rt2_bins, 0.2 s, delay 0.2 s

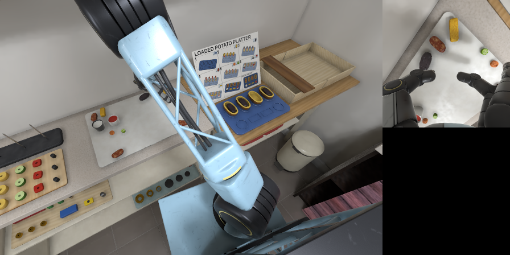R 749 133 88, 9 -9 -99, -70 -72 0, 45, tips 0 -35 158, 30 125 157, 0 33 160, -30 125 157. Camera 7 179 762, 54 -20 -82, -35 -94 0

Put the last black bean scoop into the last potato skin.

0 136 137 121 126 127 123 180 128 128 128 128 128 128 128 128 128 128 128 128
